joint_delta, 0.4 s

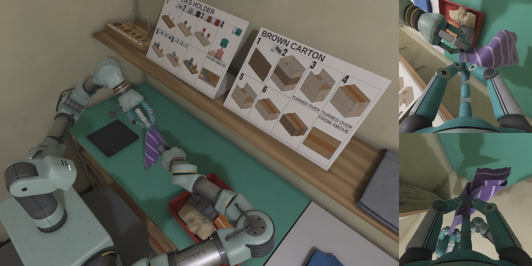R joints 106 30 -102 126 55 -36 -31, 465 89 256, 36 80 -48, -93 32 -18, 2, tips 0 -7 147, 0 9 146, -10 7 148. L joints 86 50 -41 112 -106 113 163, 443 166 354, 18 -62 -76, -60 54 -58, 0, tips 0 7 148, 6 -2 148, -9 -5 149. Torso joints 291. Base. Camera 47 -437 1043, 53 46 -71, 70 -71 6

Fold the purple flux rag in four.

R696519346488774634244535t500528481i474476472m534479470 L478462526505518464514543t500471480i464519467m537521467 T503 B500500500
